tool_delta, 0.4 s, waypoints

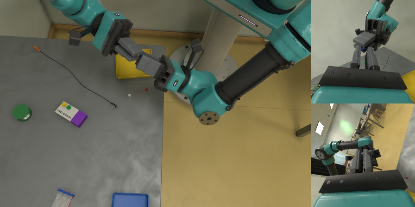R -30 490 347, 71 5 -70, -45 80 -40, 7. L -6 514 341, -89 -41 19, -9 58 81, 16. Camera 1533, 5 91 40, 100 -5 0

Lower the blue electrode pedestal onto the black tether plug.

R500500500500500500493 L500500508
